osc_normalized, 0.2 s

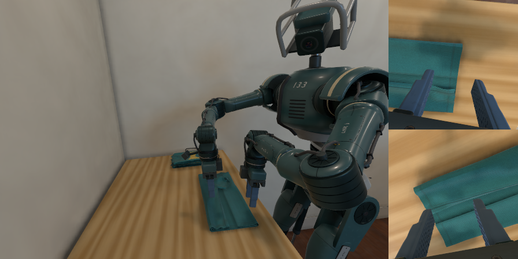R 439 55 122, -4 -2 -100, -18 -98 2, 52. L 315 116 104, 13 1 -99, 15 99 3, 50. Base. Camera 541 719 510, -8 -97 -23, -99 10 -7

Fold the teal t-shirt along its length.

[0.002, 0.103, -0.086, -0.001, 0.004, 0.104, 0.12, -0.003, -0.029, -0.048, -0.015, -0.001, 0.092, 0.09, 0.000, 0.000, 0.000]
